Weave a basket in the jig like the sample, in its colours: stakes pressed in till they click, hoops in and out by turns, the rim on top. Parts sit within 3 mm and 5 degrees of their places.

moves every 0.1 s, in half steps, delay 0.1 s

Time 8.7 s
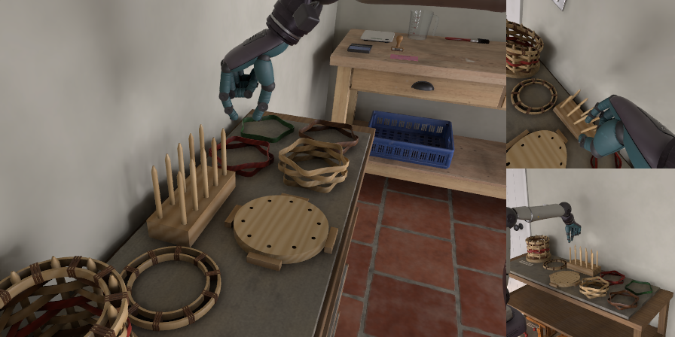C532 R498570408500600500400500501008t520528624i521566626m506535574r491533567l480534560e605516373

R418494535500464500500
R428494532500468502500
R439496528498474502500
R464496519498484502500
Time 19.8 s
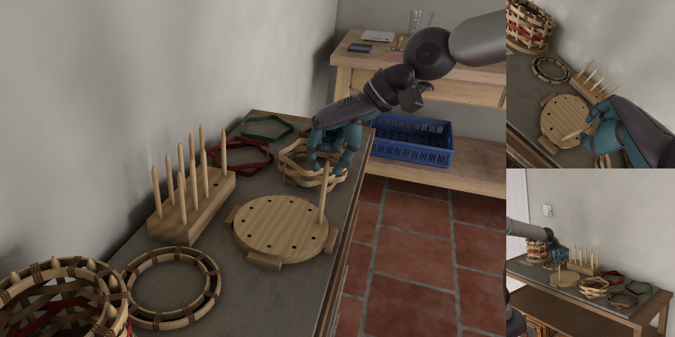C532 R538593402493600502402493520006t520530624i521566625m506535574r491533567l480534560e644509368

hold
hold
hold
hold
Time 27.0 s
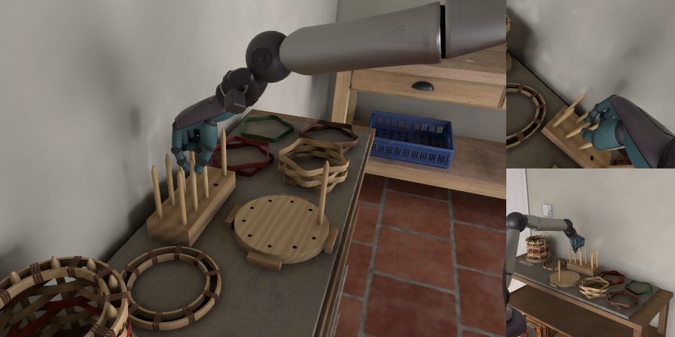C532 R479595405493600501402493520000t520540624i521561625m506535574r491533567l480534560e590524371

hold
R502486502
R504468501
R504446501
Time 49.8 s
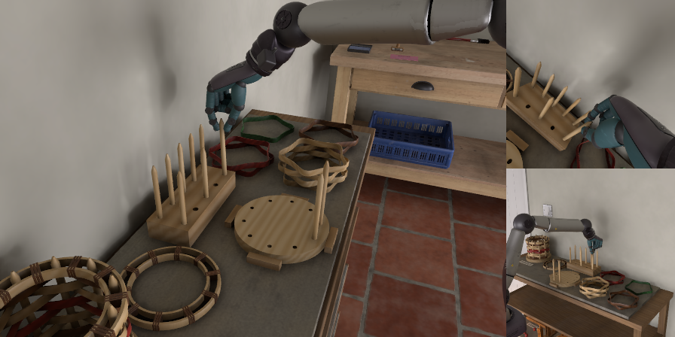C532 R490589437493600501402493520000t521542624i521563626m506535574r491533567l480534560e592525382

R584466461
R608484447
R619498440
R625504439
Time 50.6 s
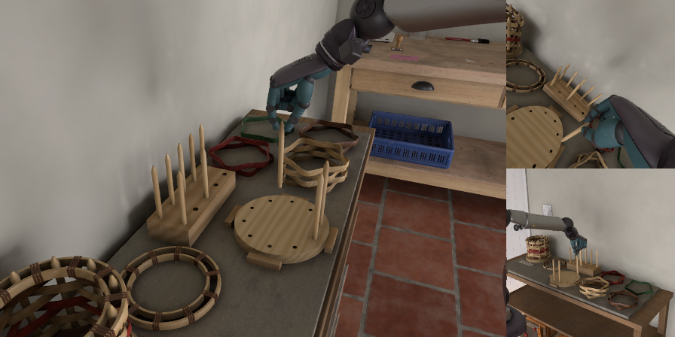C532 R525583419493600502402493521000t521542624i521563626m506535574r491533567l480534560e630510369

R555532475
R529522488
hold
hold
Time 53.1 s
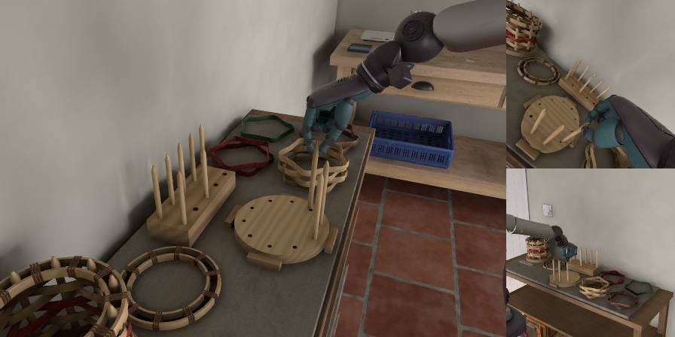C532 R536588413490599499403490521000t521542624i521563626m506535574r491533567l480534560e639509368

R504504499
R502506502
R502508502
R502508502
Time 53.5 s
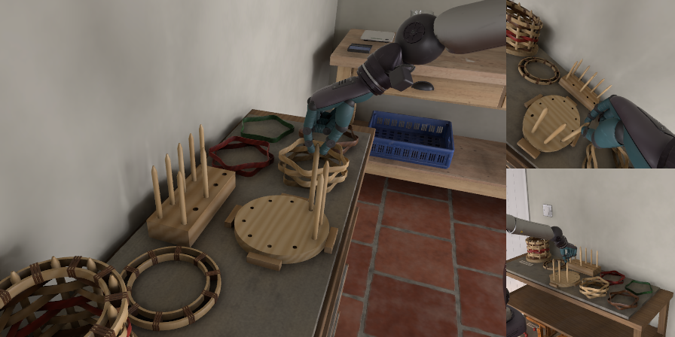C532 R536589413490599499403490521000t521542624i521563626m506535574r491533567l480534560e639509368

R502508500
R502510500
R502510500
R502508500
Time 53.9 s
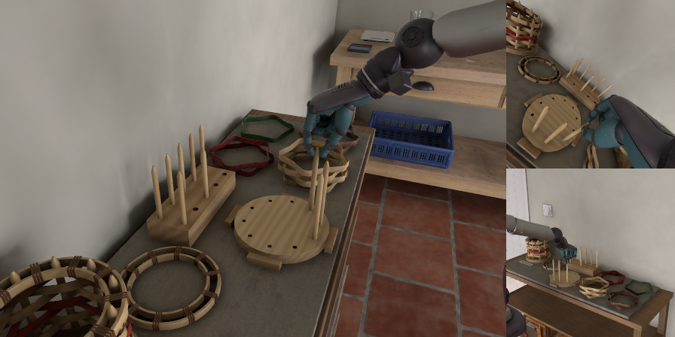C532 R536591413490599499403490521000t521542624i521563626m506535574r491533567l480534560e638509368

hold
hold
hold
Rt504497500i500502500
Rt505498499
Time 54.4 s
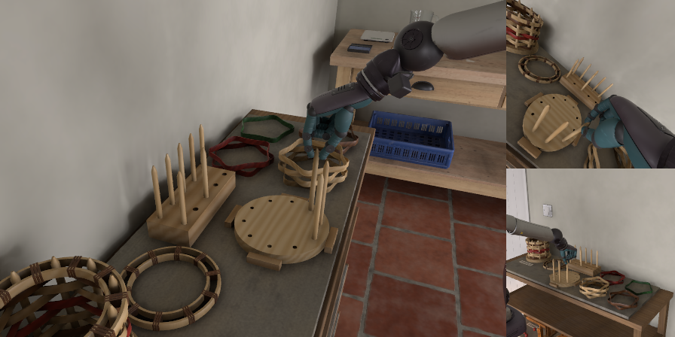C532 R536592413490599499403490521000t521542624i521563626m506535574r491533567l480534560e638509368

Rt506498499i500502500
Rt502497500
Rt498495501
Rt495495501
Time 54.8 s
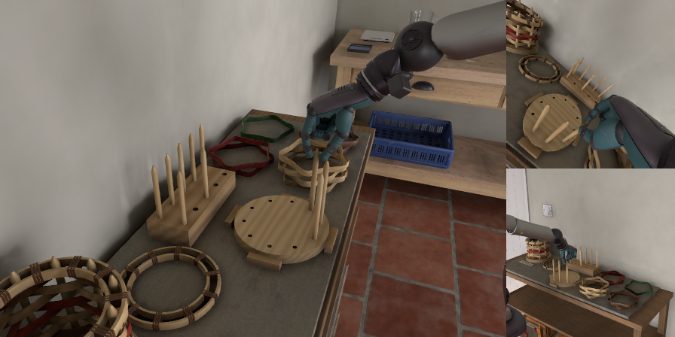C532 R536592413490599499403490521000t527540623i521565626m506535574r491533567l480534560e638509368

Rt496495501i500501500
Rt497495501
Rt498495500
Rt498496500
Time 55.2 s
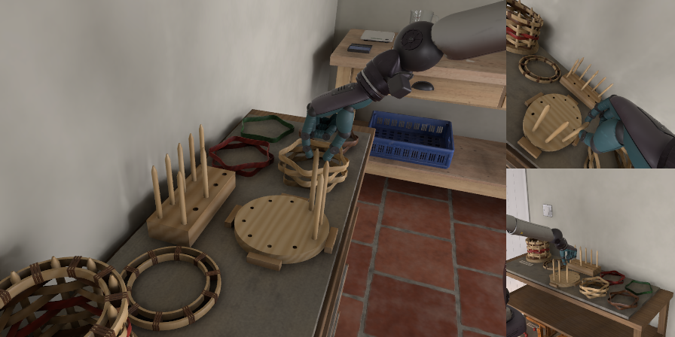C532 R536592413490599499403490521002t522534625i521566626m506535574r491533567l480534560e638509368

Rt499496500
hold
hold
hold
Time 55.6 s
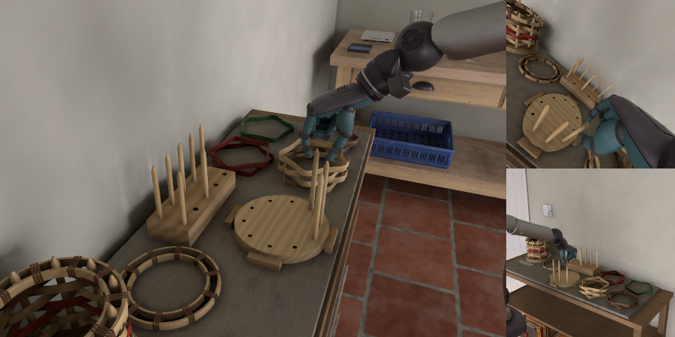C532 R536592413490599499403490521007t520529625i521567626m506535574r491533567l480534560e638509368

hold
hold
hold
R502484502
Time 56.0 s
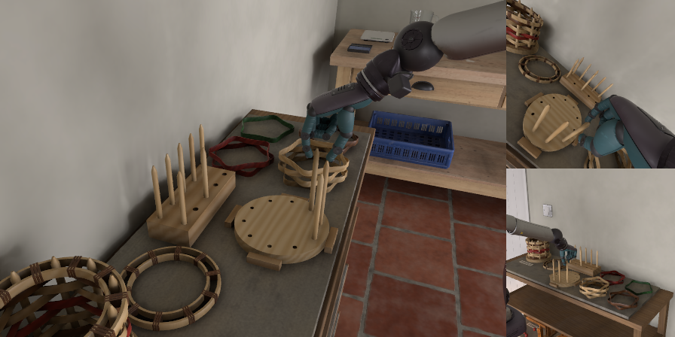C532 R536592413490599499403490521008t520528625i521567626m506535574r491533567l480534560e638509368

R504470499
R512460496501500496500
R521460493503500494500
R522474495503500494500
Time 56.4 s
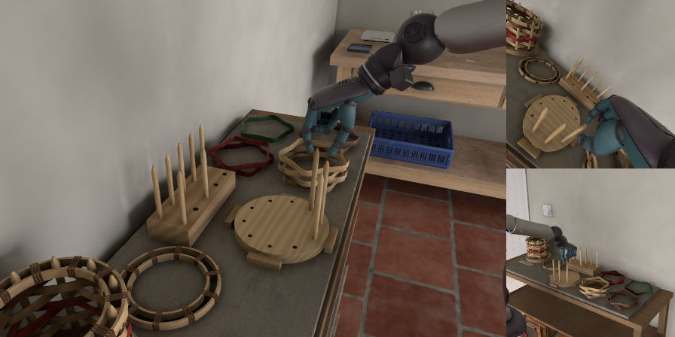C532 R536588412490600500403491521008t520528625i521567626m506535574r491533567l480534560e640509368

R518490498
R510510499
R508522499
R506530501
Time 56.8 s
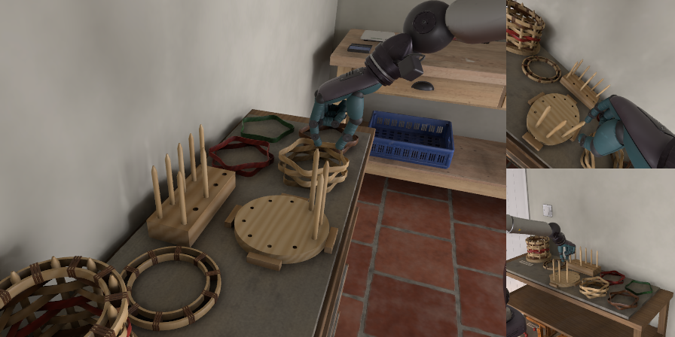C532 R539586412493600501402493520008t520528625i521567626m506535574r491533567l480534560e643509367

R506534501
R506534499
hold
hold
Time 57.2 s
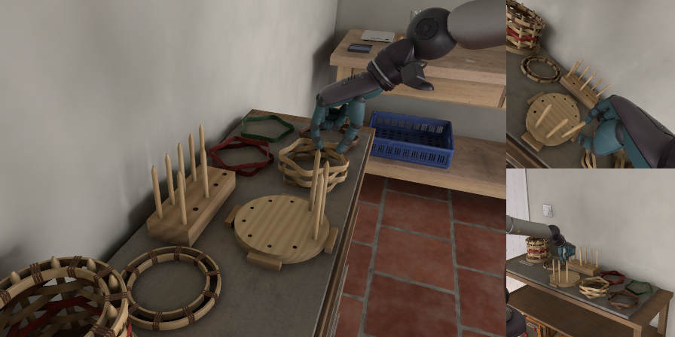C532 R540587412490600501403490521007t520528625i521564625m506535574r491533567l480534560e644509367

Ri500502501
hold
Ri500501501
R504520499
R504500499
R483484494
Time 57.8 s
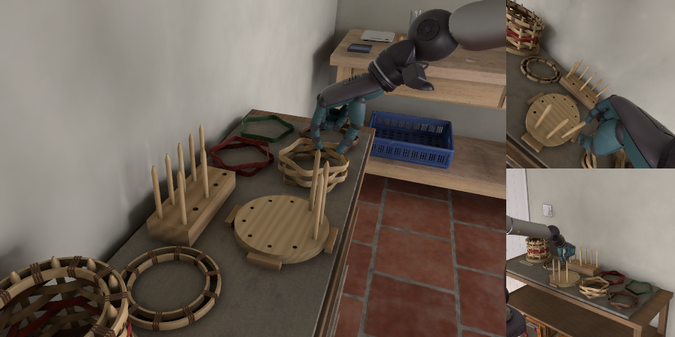C532 R540587412490599501403490521007t520528625i521565625m506535574r491533567l480534560e644509367

R444474485
R404472474
R381480467
R368490465
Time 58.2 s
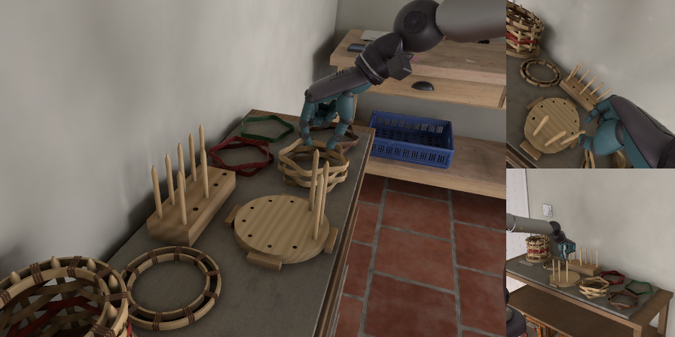C532 R532584410493600501402493520007t520528625i521566626m506535574r491533567l480534560e639509368

R366496463
R364498462
R364498462e384530489
R364498464
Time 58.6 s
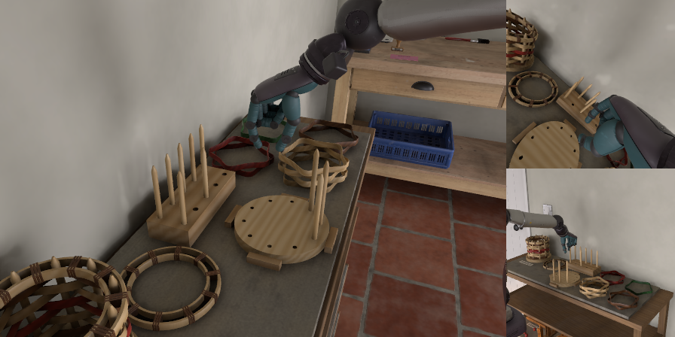C532 R509583404494600501402494520007t520528625i521566626m506535574r491533567l480534560e620511369

R366498463
R376508466
R393528470
R422548478
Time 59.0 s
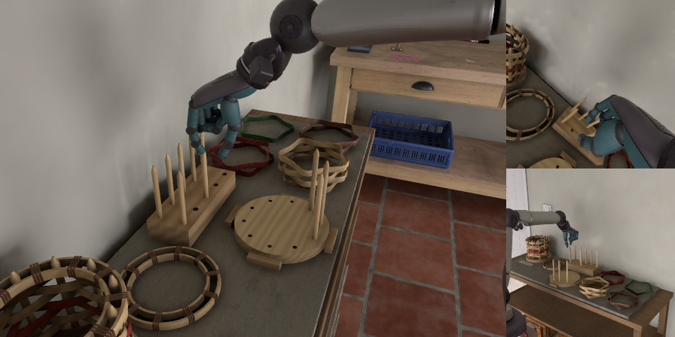C532 R485583397494600501402494520007t520528625i521566626m506535574r491533567l480534560e600519368

R458560487500500502500
R487556496
R500544500
R504528501
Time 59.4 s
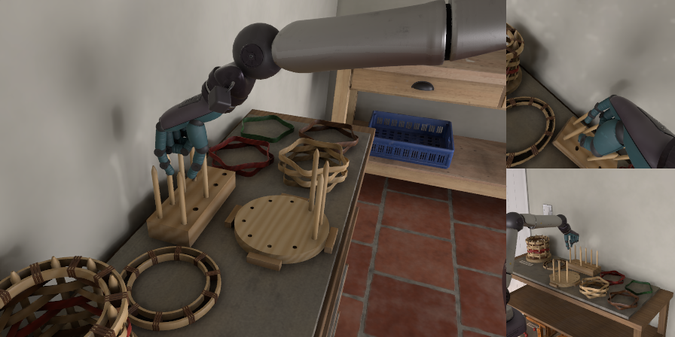C532 R475592394494600501402494520007t520528625i521566626m506535574r491533567l480534560e590525367

R503516504
hold
hold
hold
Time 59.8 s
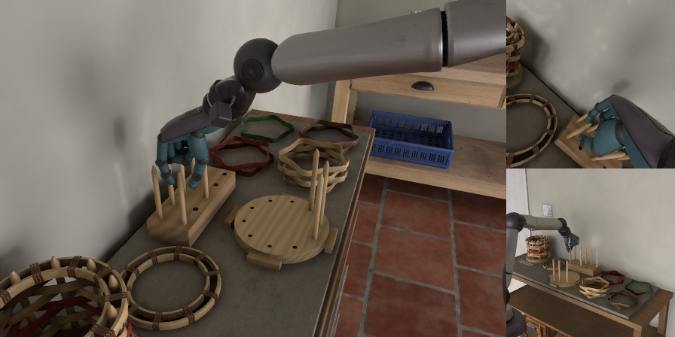C532 R475596395493600501402493520007t520528625i521566626m506535574r491533567l480534560e589525367

Rt499504500i500498500
Ri501496499
Rt499504500i501495499
Rt500505500i500496499
Rt500505500i500497499
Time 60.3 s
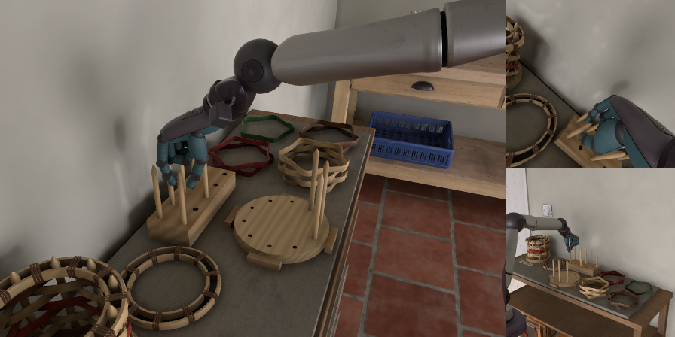C532 R475596395493600501402493520002t519532625i522562625m506535574r491533567l480534560e589525367

Rt501505499i499497499
Rt501506499i500497499
Rt501506499
Rt501506499i500498500
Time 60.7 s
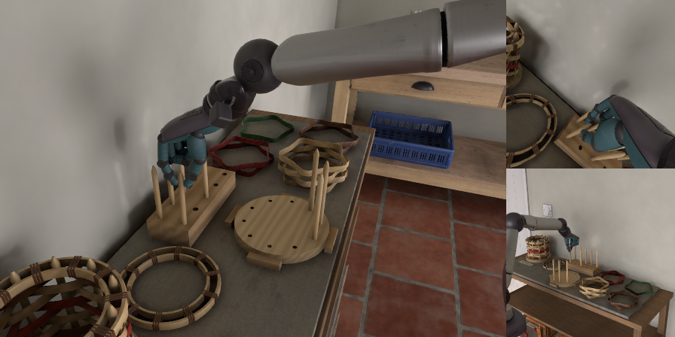C532 R475596395493600501402493520000t520537624i522559624m506535574r491533567l480534560e589525367

Rt501507498
Rt502508498
Rt502508498
Rt501508498
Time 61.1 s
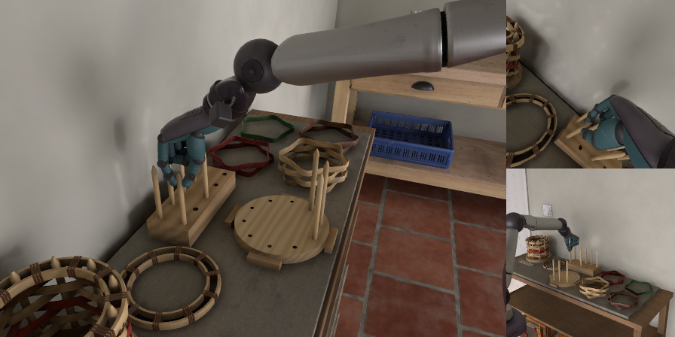C532 R475596395493600501402493520000t521540624i522561625m506535574r491533567l480534560e589525367

Rt501508498
R504488499
R504468499
R502444502
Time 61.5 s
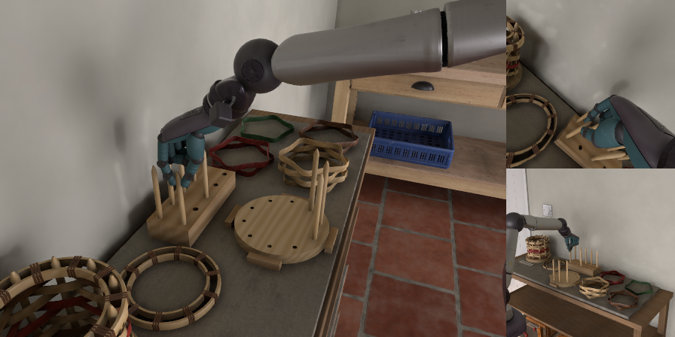C532 R475596395493600501402493520000t521542624i522562626m506535574r491533567l480534560e589525367

R502426502
R522428499
R556444495
R593466488
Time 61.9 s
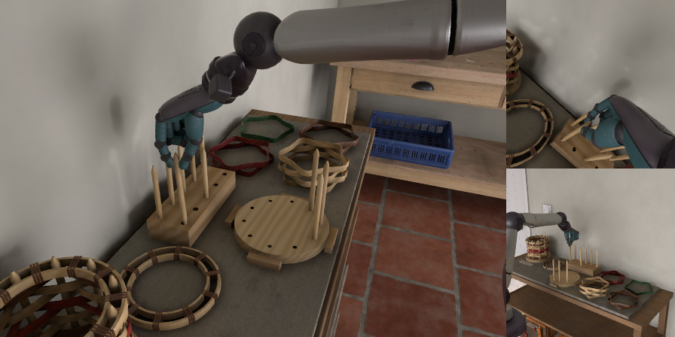C532 R476585395493600501402493520000t521542624i522562626m506535574r491533567l480534560e591523367

R621484484
R635498482
R641504483
R641510483
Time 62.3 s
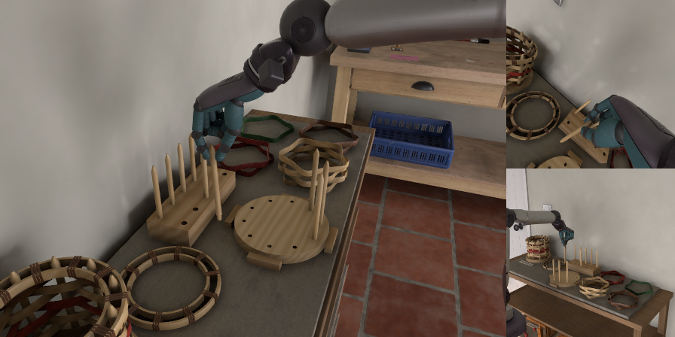C532 R494581392493600501402493521000t521542624i522562626m506535574r491533567l480534560e609515366

R639514482
R623524484
R595532487
R562532494
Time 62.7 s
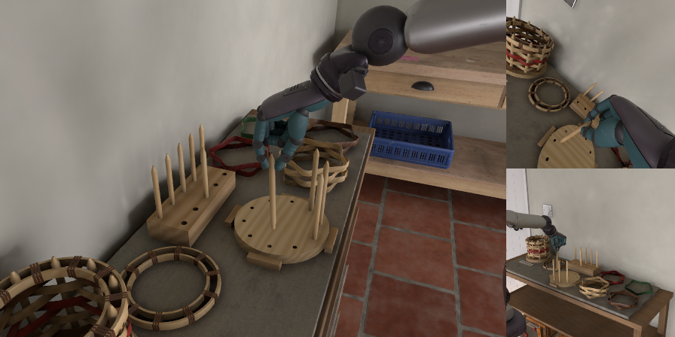C532 R519585388492600501402492520000t521542624i522562626m506535574r491533567l480534560e635509367

R532522496
hold
hold
hold
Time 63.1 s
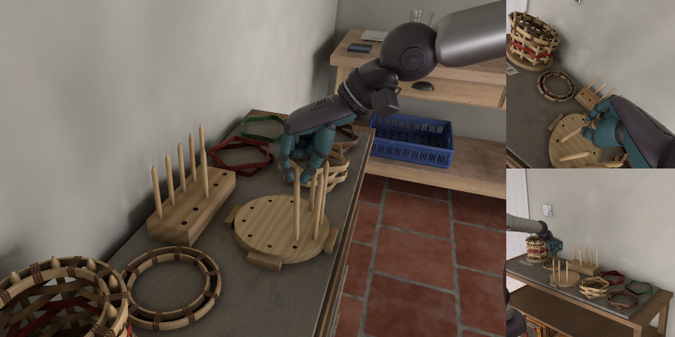C532 R524588387493600501402493520000t521542624i522562626m506535574r491533567l480534560e638509368

hold
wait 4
R505506493503500506500
R508512487504500512500
R508510487
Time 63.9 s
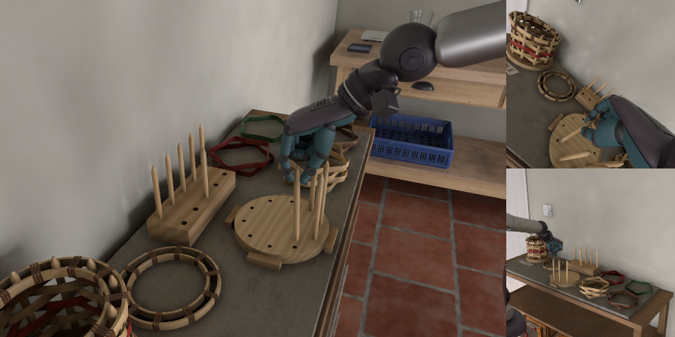C532 R524589387493600502402492521000t521542624i522562626m506535574r491533567l480534560e638509368

hold
hold
hold
hold
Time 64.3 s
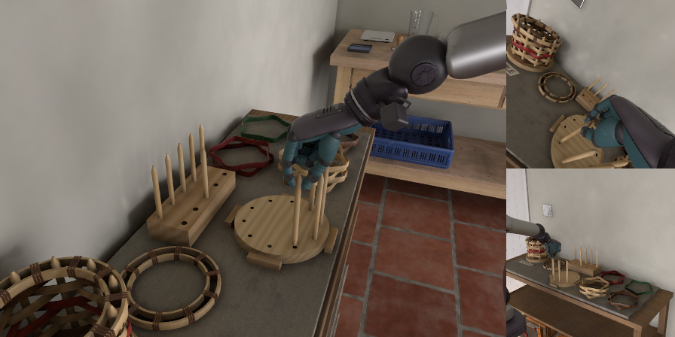C532 R525590385488599503403488520000t521542624i522562626m506535574r491533567l480534560e640509368

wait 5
R504500499
hold
R504502499
R502504500
R502506502
R502508502
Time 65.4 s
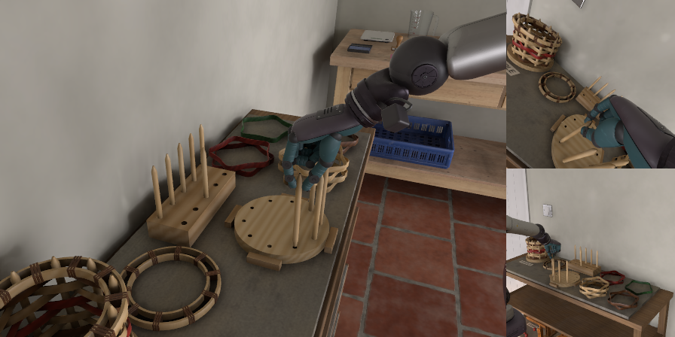C532 R525591385488599503403488520000t521542624i522562626m506535574r491533567l480534560e640509368

R502508502
R502510502
R502510500
R502510500
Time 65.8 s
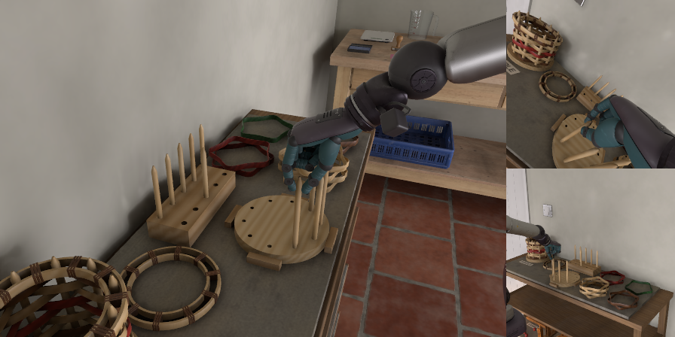C532 R525592385488599503403488520000t521542624i522562626m506535574r491533567l480534560e639509368

hold
hold
R502500502
hold
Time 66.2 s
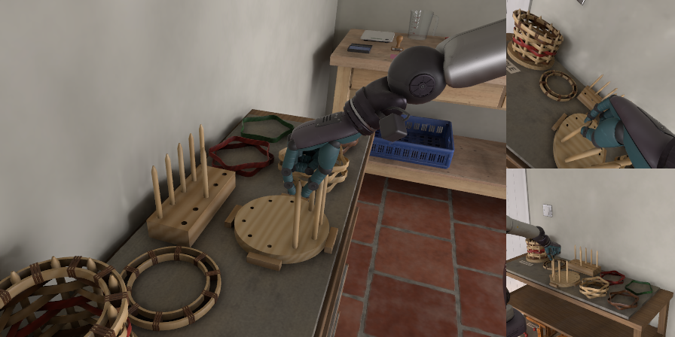C532 R525593385488599503403488520000t521542624i522562626m506535574r491533567l480534560e638509368

hold
Rt502497500i500502500
Rt505498499
Rt506498499i500502500
Rt503497500i500502500
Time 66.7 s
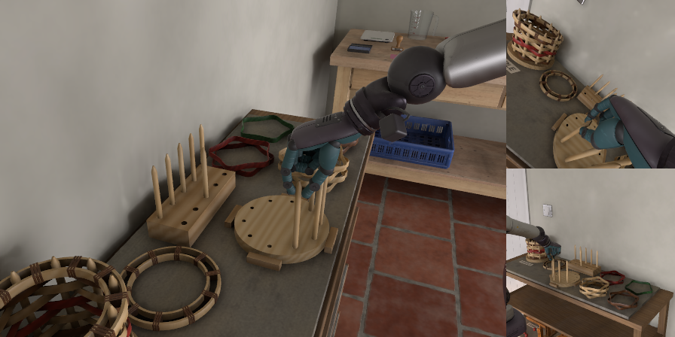C532 R525593385488599503403488520000t525540624i522564626m506535574r491533567l480534560e638509368

Rt498495501
Rt496496501i499501500
Rt495496500
Rt497497500
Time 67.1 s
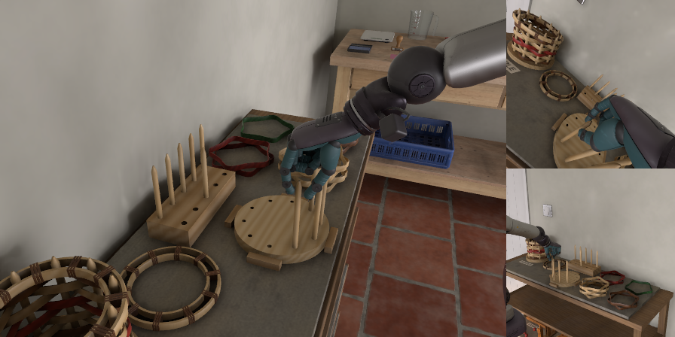C532 R525593385488599503403488520000t524536625i522566626m506535574r491533567l480534560e638509368

Rt498496500
Rt499495500
Rt499495500
hold
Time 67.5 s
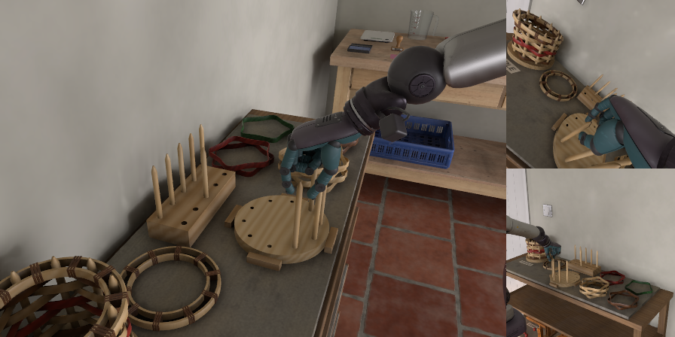C532 R525593385488599503403488520005t521530624i521566626m506535574r491533567l480534560e638509368

hold
hold
hold
hold
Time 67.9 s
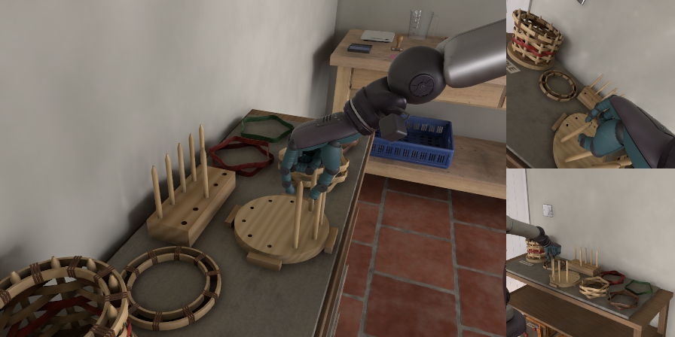C532 R525593385488599503403488520007t521528624i521566626m506535574r491533567l480534560e638509368

hold
hold
hold
hold
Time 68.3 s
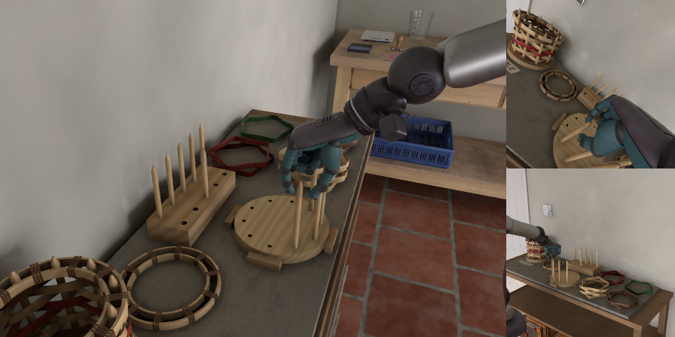C532 R525593385488599503403488520007t521528624i521566626m506535574r491533567l480534560e638509368

hold
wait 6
R502480502
R504462501
R514450498499500496500
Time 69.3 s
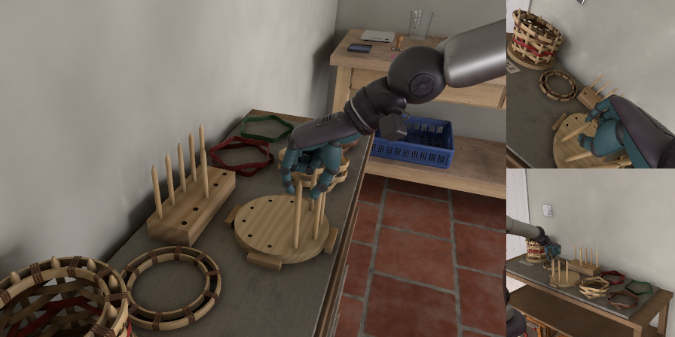C532 R525592385488599503403488520007t521528624i521566626m506535574r491533567l480534560e640509368

R526454495497500490500
R526472495497500490500
R520490497
R512510498
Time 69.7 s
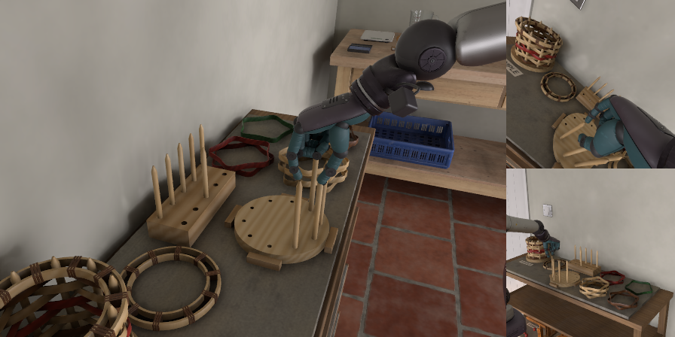C532 R529585384492600502402492520007t521528624i521566626m506535574r491533567l480534560e644509369

R508522499
R506528499
R506530501
R504522501
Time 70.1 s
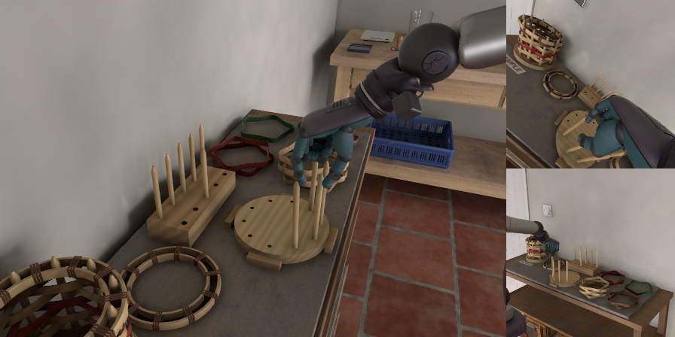C532 R530588384493600501402493520007t521528624i521566626m506535574r491533567l480534560e644509369

hold
hold
Ri500502500
hold
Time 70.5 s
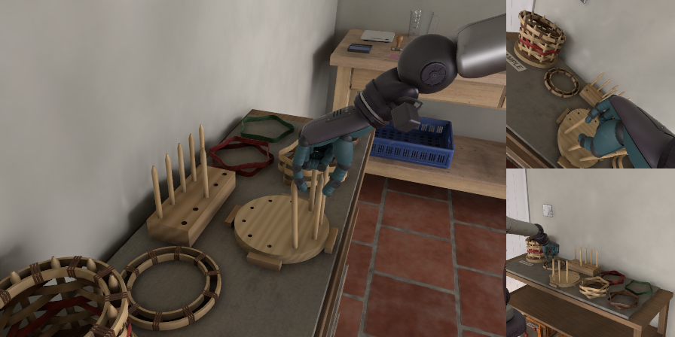C532 R530591384493600501402493520007t521528624i521566626m506535574r491533567l480534560e643509368

hold
R500486500
R498474502
R496464503i499499499
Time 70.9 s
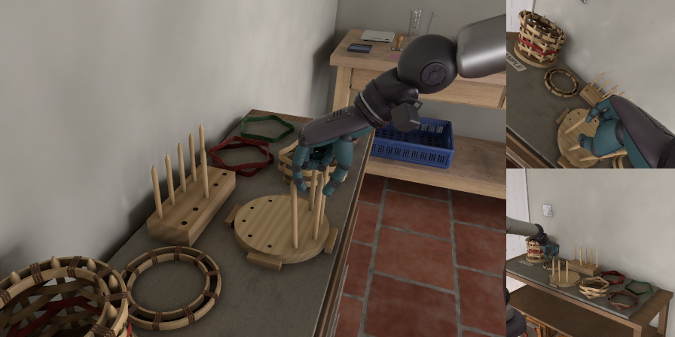C532 R530591384493600501402493520008t521528624i521567626m506535574r491533567l480534560e643509368

R496464503i500499499
R498474500i500499500
hold
hold
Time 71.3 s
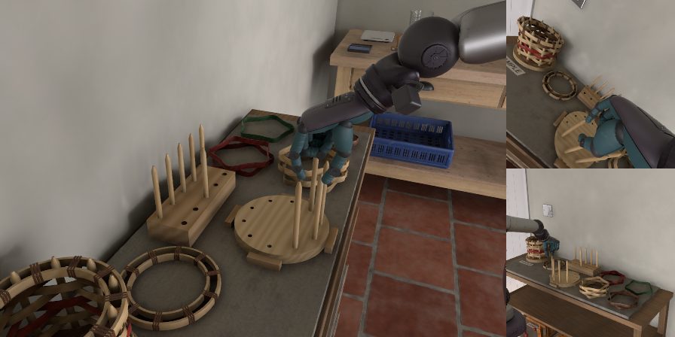C532 R529585384493600501402493520008t521528624i521567625m506535574r491533567l480534560e644509369

hold
hold
hold
hold
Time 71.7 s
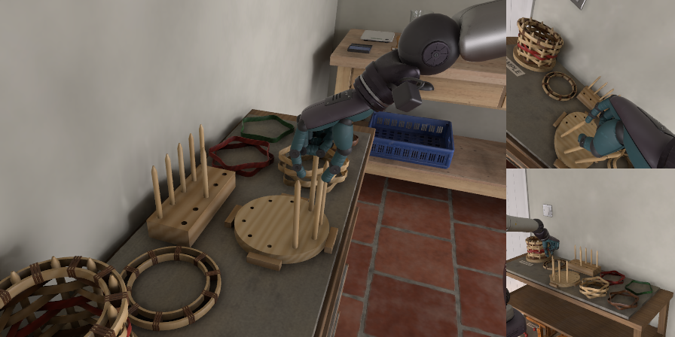C532 R529585384493600501402493520008t521528624i521566626m506535574r491533567l480534560e644509369

hold
hold
hold
hold
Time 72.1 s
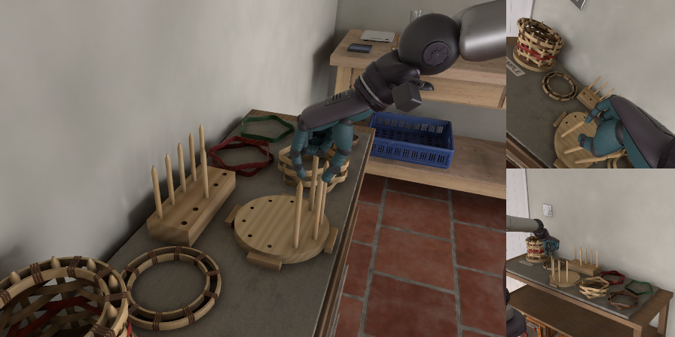C532 R529585384493600501402493520008t521528624i521566626m506535574r491533567l480534560e644509369

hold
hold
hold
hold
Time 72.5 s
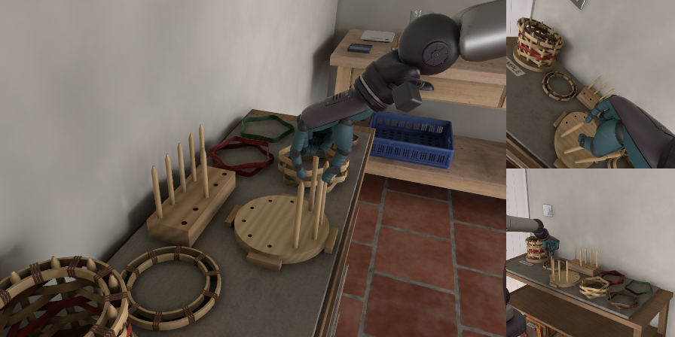C532 R529585384493600501402493520008t521528624i521566626m506535574r491533567l480534560e644509369

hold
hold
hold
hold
